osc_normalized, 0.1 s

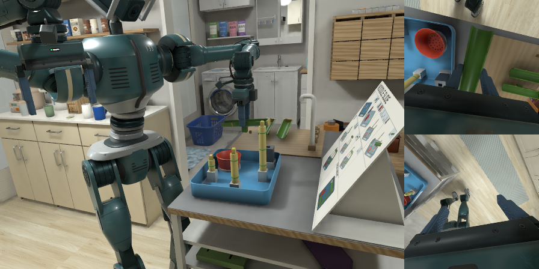R 369 -299 318, 0 0 -100, 0 -100 0, 110. L 325 289 134, -1 0 -100, -42 91 1, 39. Base. Camera 1027 -459 423, -75 59 -31, 64 77 -8

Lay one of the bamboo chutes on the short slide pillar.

[0.000, 0.000, 0.000, 0.000, 0.000, 0.000, -1.00, 0.060, -0.082, 0.017, 0.004, 0.003, -0.169, 0.47, 0.000, 0.000, 0.000]
